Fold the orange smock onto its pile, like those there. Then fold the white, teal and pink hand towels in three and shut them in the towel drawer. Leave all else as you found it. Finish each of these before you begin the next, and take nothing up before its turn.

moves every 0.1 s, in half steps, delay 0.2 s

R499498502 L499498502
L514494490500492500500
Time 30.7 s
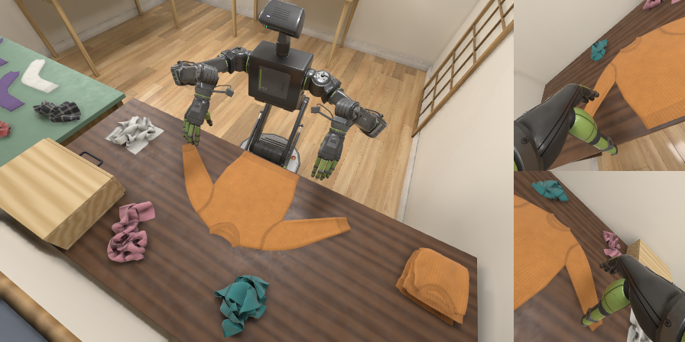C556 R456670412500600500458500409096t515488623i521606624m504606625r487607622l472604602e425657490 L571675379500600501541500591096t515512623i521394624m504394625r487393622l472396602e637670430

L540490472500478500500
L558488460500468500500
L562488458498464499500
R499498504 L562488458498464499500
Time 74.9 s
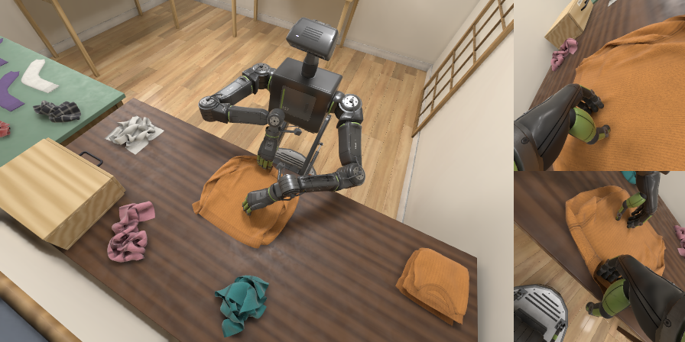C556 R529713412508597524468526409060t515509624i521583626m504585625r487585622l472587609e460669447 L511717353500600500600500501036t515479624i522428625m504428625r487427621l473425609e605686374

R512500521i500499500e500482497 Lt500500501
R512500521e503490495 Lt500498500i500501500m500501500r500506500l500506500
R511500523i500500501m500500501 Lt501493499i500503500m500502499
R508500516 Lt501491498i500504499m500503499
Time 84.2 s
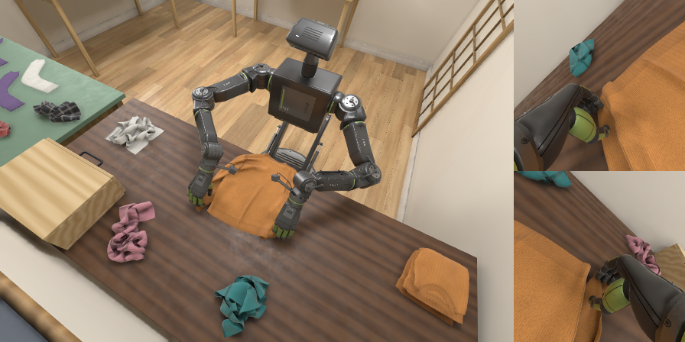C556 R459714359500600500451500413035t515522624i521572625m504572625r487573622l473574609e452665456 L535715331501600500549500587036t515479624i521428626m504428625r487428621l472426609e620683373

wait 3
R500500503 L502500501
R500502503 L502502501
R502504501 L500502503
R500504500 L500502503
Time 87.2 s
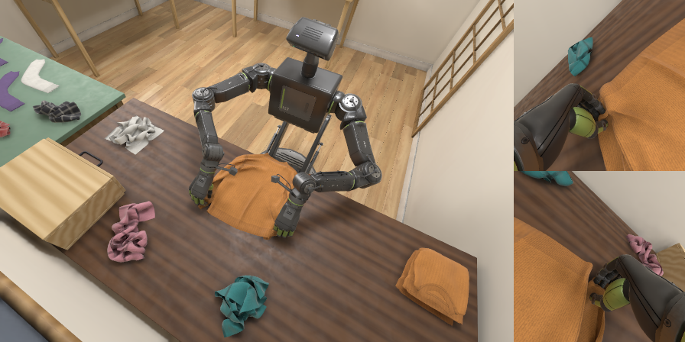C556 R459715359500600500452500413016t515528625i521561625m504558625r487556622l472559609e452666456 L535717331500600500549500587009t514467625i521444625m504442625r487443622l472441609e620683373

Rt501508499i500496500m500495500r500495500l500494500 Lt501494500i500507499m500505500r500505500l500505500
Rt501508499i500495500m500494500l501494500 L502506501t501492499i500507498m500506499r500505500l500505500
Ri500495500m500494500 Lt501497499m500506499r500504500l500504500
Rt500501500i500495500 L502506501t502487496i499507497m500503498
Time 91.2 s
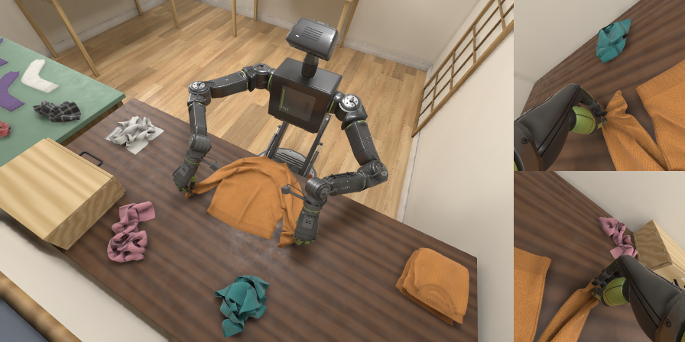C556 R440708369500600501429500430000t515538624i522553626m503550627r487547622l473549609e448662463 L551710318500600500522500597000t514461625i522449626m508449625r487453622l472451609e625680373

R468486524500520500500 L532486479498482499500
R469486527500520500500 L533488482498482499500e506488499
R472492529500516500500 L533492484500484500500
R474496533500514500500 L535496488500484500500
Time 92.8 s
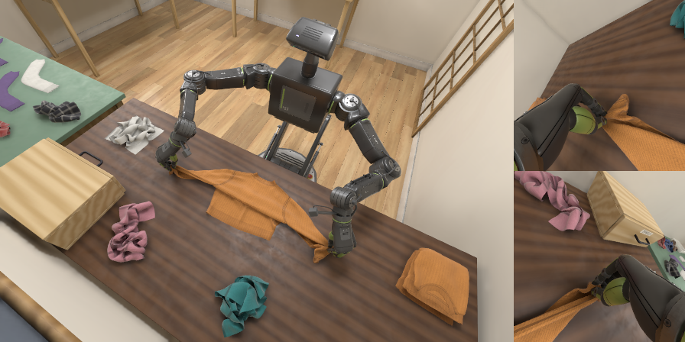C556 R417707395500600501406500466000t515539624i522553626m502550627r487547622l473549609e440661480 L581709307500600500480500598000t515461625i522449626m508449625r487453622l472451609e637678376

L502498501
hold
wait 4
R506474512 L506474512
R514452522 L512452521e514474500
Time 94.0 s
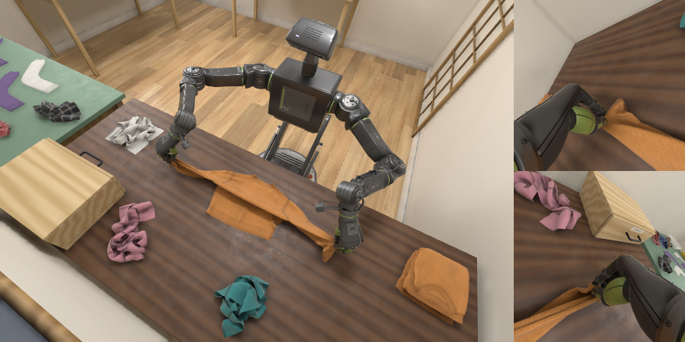C556 R418700400500600500405500468000t516539624i522553626m502550627r487547622l473549609e439658486 L585701311500600500478500597000t515461625i522449626m508449625r487453622l472451609e641675377

R516446529 L515444528
R518448533 L515448530
R522454538500500500500 L520454534
R523458543500502500500 L522460538500498500500
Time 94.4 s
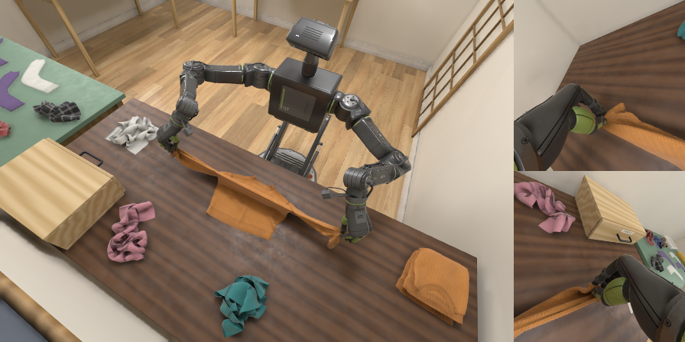C556 R422689406500600500405500468000t516539624i522553626m502550627r487547622l473549609e438654490 L587690316500600500478500598000t515461625i522449626m508449625r487453622l472451609e643671377

R526464546500504500500 L524464542500496500500
R525468547500504500500 L526468543501496498500
R527470549 L527470544501496498500e528478513
R527468549500504500500 L527470544500496500500e531474515
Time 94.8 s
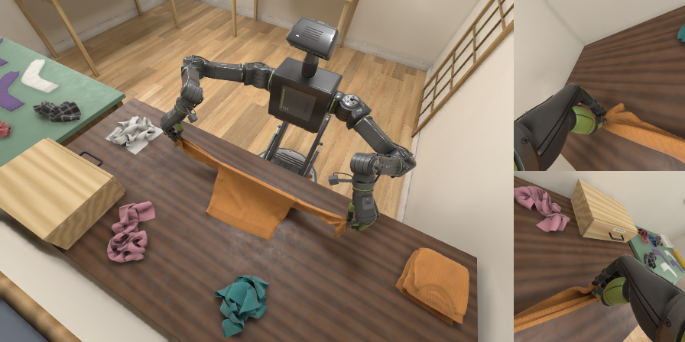C556 R427679416500600500405500470000t516539624i522553626m502550627r487547622l473549609e438652497 L592680325500600500476500597000t515461625i522449626m508449625r487453622l472451609e648667379

R527470549 L526472546500496500500e530474519
R527474549501504498500 L525474545e530476519
R527484549501502498500 L526482546e535480523
R525490547 L528492547501498498500e534484524
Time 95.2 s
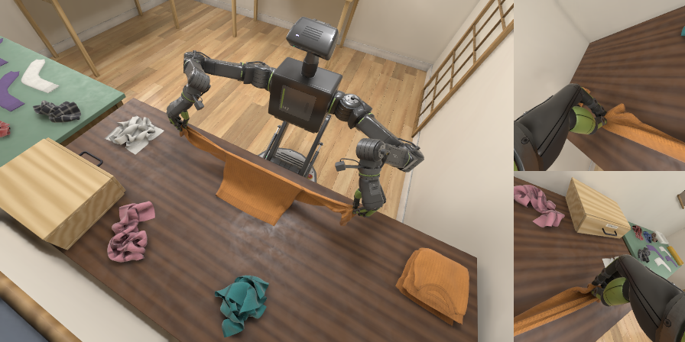C556 R432674424499600500404499472000t516539624i522553626m502550627r487547622l473549609e438650502 L597675333500600500474500597000t515461625i522449626m508449625r487453622l472451609e653663382

R525494547 L528496547e536492526
R527500549 L528500547e533496526
R527498549 L528500547
R526500546 L526502546
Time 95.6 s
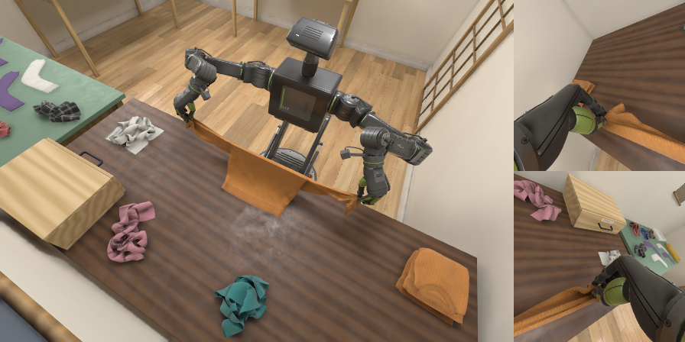C556 R438672436500600500404500473000t516539624i522553626m502550627r487547622l473549609e438651511 L603673344500600500473501596000t515461625i522449626m508449625r487453622l472451609e662660389

R523504541 L523504541
R518508533 L518508530
R506518512 L506518512
R496526495 L496526495
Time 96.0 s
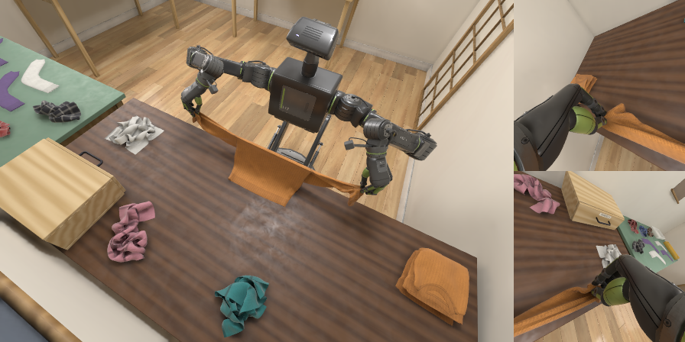C556 R443672444500600500404500473000t516539624i522553626m502550627r487547622l473549609e439653516 L607674352500600500473501596000t515461625i522449626m508449625r487453622l472451609e667660393

R494520491 L494520491
hold
hold
hold
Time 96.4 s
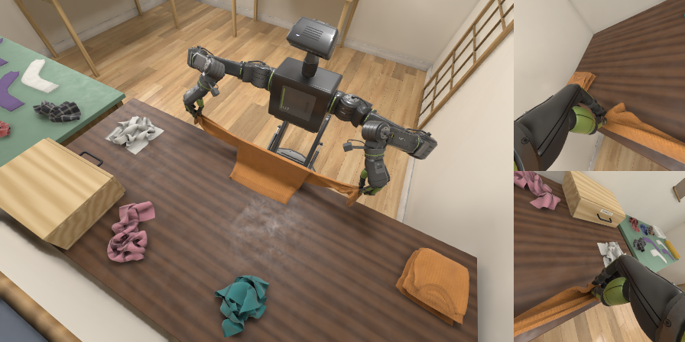C556 R443677444500600500404500473000t516539624i522553626m502550627r487547622l473549609e439654518 L608678353500600500473500596000t515461625i522449626m508449625r487453622l472451609e668661394

hold
hold
hold
R493516490 L495516487
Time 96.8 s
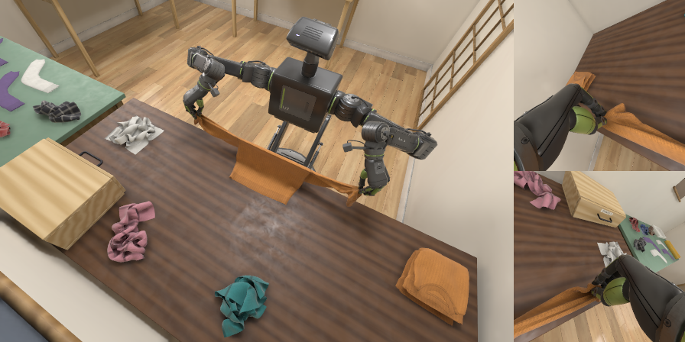C556 R443677444500600500404500473000t515539624i522553626m502550627r487547622l473549609e439654518 L608678353500600500473500596000t515461625i522449626m508449625r487453622l472451609e668661394

R485532477 L487532473
R483540468 L483540468
R483542468 L482540470
R484540471 L484540471
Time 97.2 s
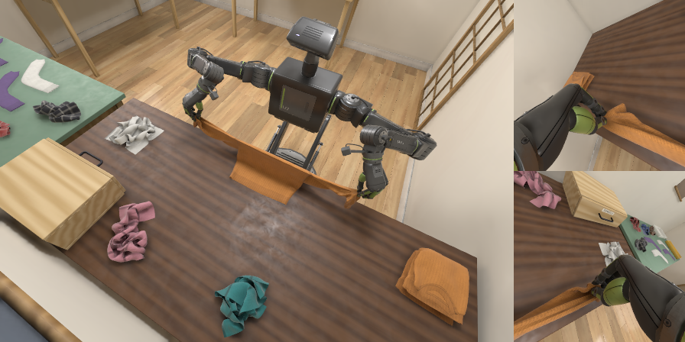C556 R442680442500600500404500473000t515539624i522553626m502550627r487547622l473549609e438655517 L606682350500600500473500596000t515461625i522449626m508449625r487453622l472451609e668662393

R483538473 L484538471
R483536473 L485536472e493506490
R484536474500502500500 L484534474499498502500e490502490
R486534475500504500500 L486532475499496502500
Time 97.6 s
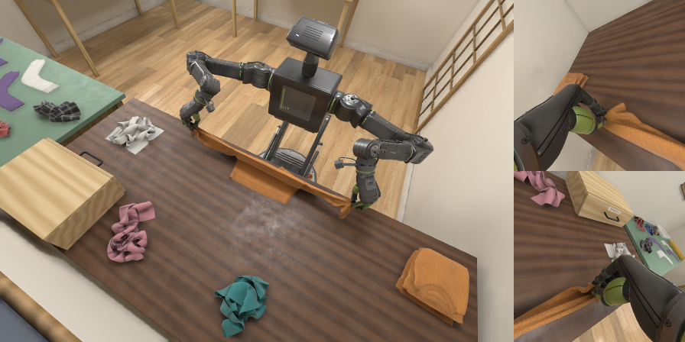C556 R438690434500600500404500473000t515539624i522553626m502550627r487547622l473549609e437658512 L602692342501600500473500596000t515461625i522449626m508449625r487453622l472451609e665665391

R486532475 L486532475
R484532474499502502500e498502482 L487534473500498500500
R484532474499504502500e498498482 L487532473500498500500
R484530474e499504477 L487532476500496500500
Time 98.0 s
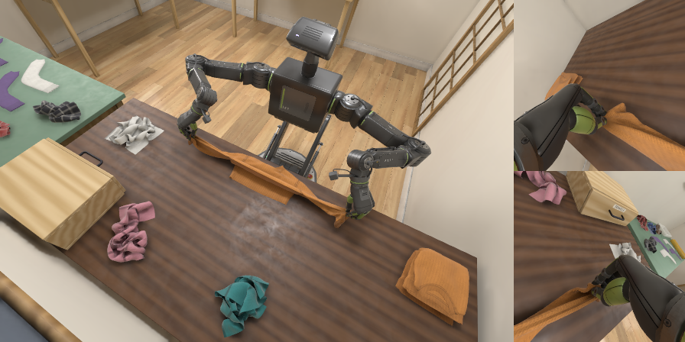C556 R434698429501600501403501474000t515539624i522553626m502550627r487547622l473549609e437659508 L599699337500600500471500596000t515461625i522449626m508449626r487453622l472451609e662666388

R486532475500502500500 L486530475
R486530475500502500500 L486528475
R485528472500502500500 L483526476497498500500
R487520471 L482520477
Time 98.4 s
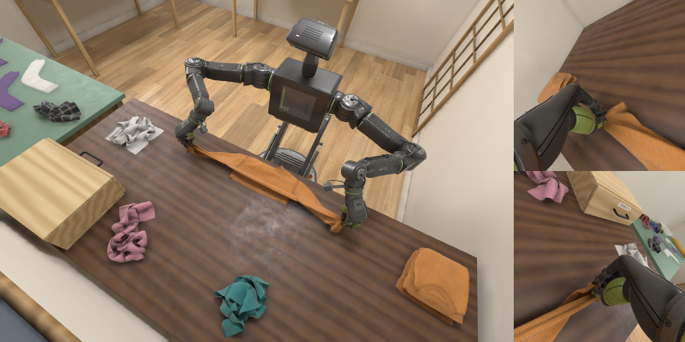C556 R431705423500600500403500476000t515539624i522553626m502550627r487547622l473549609e437660504 L596706332500600501469499595000t515461625i522449626m508449626r487453622l472451609e659668386

R486512468 L479512475500498500500
R487506466 L479506475
R488504465 L477504476
R488504465 L477504476
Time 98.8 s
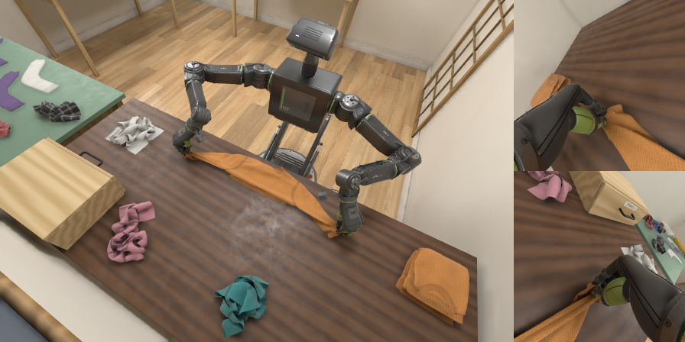C556 R428710416500600501403500477000t515539624i522553626m502550627r487547622l473549609e437661498 L592711326500600500468500595000t514461625i522449626m508449626r487453622l472451609e654670383

R487504466 L476504475
R488504465 L476504475
R489504467 L479504478
R492502480 L488500486
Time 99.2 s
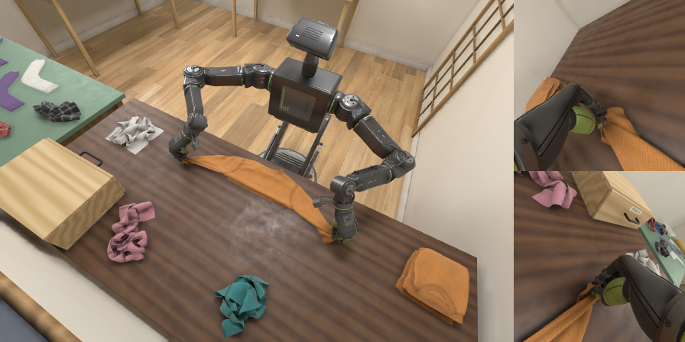C556 R425711408500600501403501477000t515539624i522553626m502550627r487547622l473549609e438662490 L587712320500600501468500595000t514461625i522449626m508449626r487453622l472451609e647672379

hold
hold
R500496503497502500500 L500498503
hold
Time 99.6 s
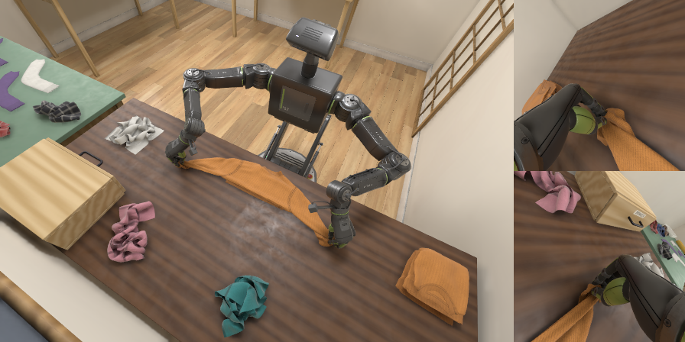C556 R424712404500600501403500477000t515539624i522553626m502550627r487547622l473549609e439662486 L584713317500600500468500595000t514461625i522449626m508449626r487453622l472451609e643672377

R502498501500500500500
hold
Rt505540477i497475487l500501500 Lt507457475
R499500502t503527487i498485493m502495495r499507501l498506501 L502500501t504471485i498514493m496505496r500493501l498494501
R498502503t501500498i499507499m501512500r499516501l497520501 L503502500t502498497i500491501m496488500r499483501l498484502
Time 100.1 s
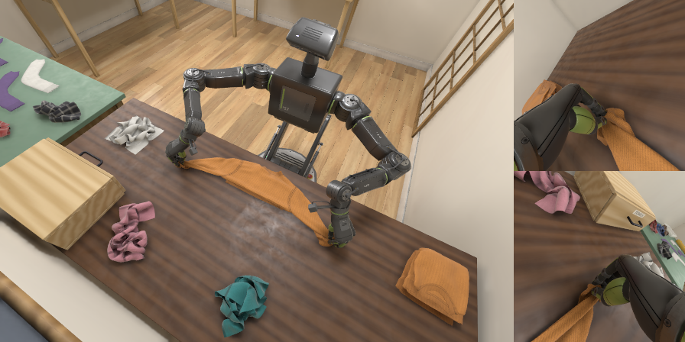C556 R424712404500600500402500478000t515539624i522553626m502550627r487547622l473549609e439662486 L584713317500600500468500595000t514461625i522449626m508449626r487453622l472451609e643672377

R498504503t500479501i499521499m500524499r499525501l499523501 L503502500t501519500i500478500m498481500r499475501l500473500
R498502503t499475501i499521499m501521499r500522499l501522499 L503502500t501525501i499478500m499478500r500477499
R498502503t499474500i500520499m501516498r501514499l502513499 L503502500t500528501i499480499m499483500r501486499
R498502503t500490499i500508499m501508499r501507499l501508499 L504502501t500512500i500491499m499492500r501493499l501494499e506492502
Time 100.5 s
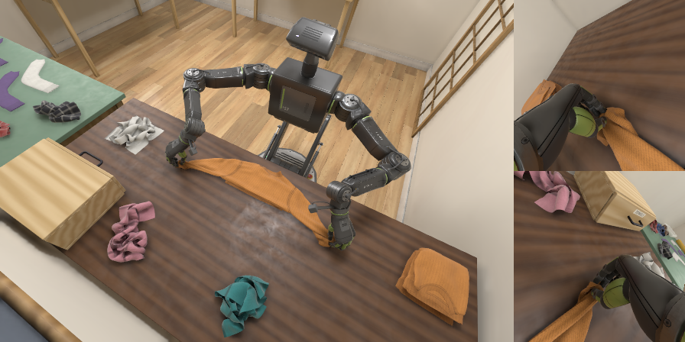C556 R423713404500600500402500478029t515525625i521569626m503569626r486570623l471571610e439663486 L584714317500600500468500595026t515473624i521432626m505432625r486430623l471427610e644673378

R499502502t500499500i500502500m501504500 Lt500502500i500497499e504492501
Lt500497500
L499498502
Ri500499500
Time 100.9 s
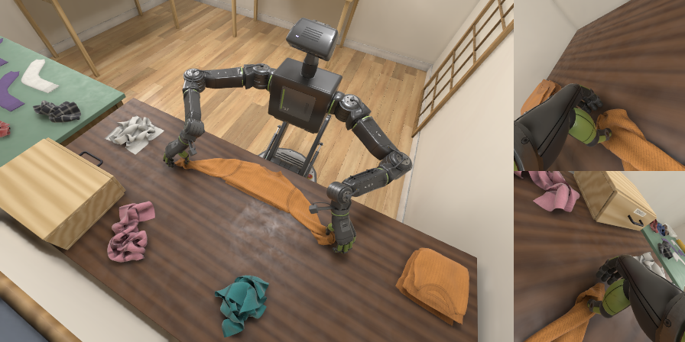C556 R423714404500600500402500478047t515515624i521577625m504577625r487576622l472579610e438663487 L585715317500600500468500595047t515485624i521423625m504424625r487423622l472422609e644672378

Rt500501500
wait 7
R500484503500498500500 L502484501499502502500
R500470500500496500500 L500470500499504502500
R500464500500496500500 L500464500500504500500
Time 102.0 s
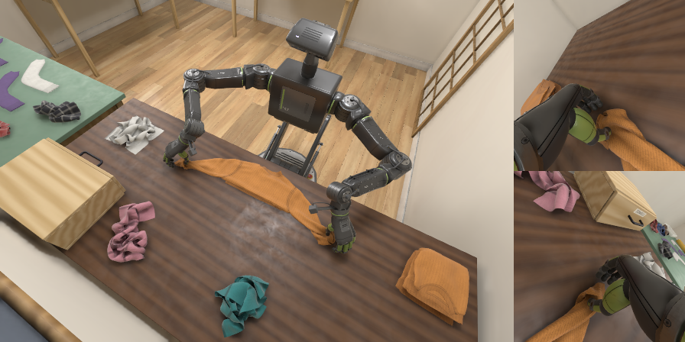C556 R423714404500600500402500478045t515517625i521576625m504577625r487576622l472579609e439663486 L584715316500600500468500595045t515483624i521424625m504424625r487423622l472422609e644672378

R500466500500496500500 L499466502500504500500
R504468498500494500500 L495466504500504500500
R512468494499494502500 L490468507498506499500
R529470487498486503500 L475470514496516499500
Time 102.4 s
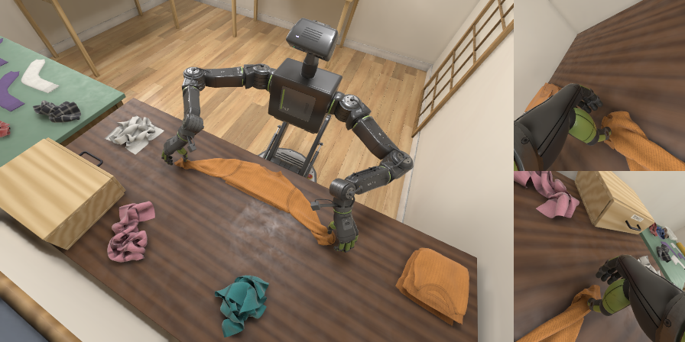C556 R423706404500600500403500474045t515517625i521576625m504577625r487576622l472579609e439660487 L584708316500600500471500596045t515483624i521423625m504424625r487423622l472422609e644669377

R545472478497476505500e502486494 L459470523494524501500
R557472472497470505500e504482488 L449470527493528500500
R563474471497470505500 L445472529493530500500
R564478469495472507500 L443474531493530500500
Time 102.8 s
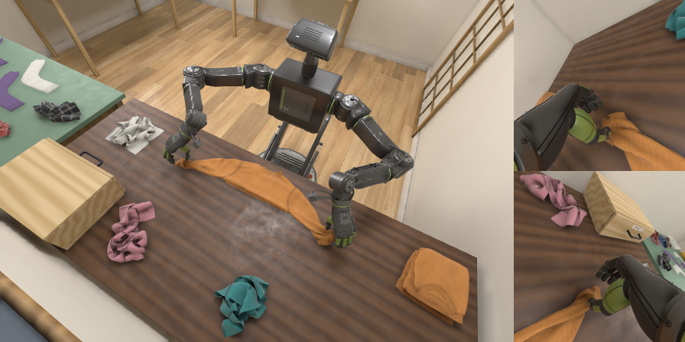C556 R429701400498600499406498465045t515517625i521576625m504577625r487576622l472579609e439659486 L579702319500600498481502598045t515483624i521423625m504424625r487423622l472422609e643668377

R564476469495472507500 L443472531493528500500
R564476469497470505500 L442474532493528500500
R565480468497470505500 L441478534493530500500
R568486467495470507500 L440484536493530503500
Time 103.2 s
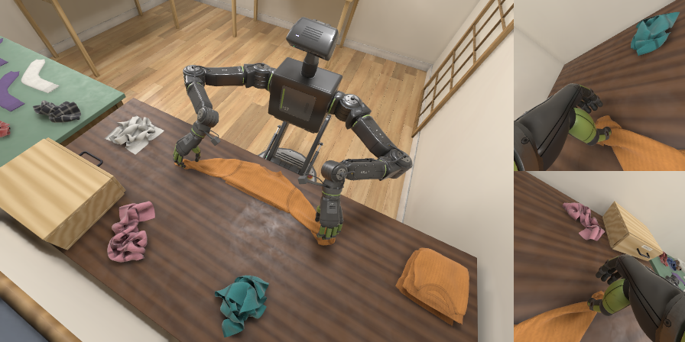C556 R444696393494600495418492443045t515517625i521576625m504577625r487576622l472579609e440656481 L565696326499600491506509599045t515483624i521423625m504424625r487423622l472422609e639666375

R572492465494470505500 L439490537492530504500
R573496464492470504500 L436496538492530504500e477500494
R574498462491470506500 L435498539490530503500e477502494
R574498462493470507500 L435498539490532503500e477504494
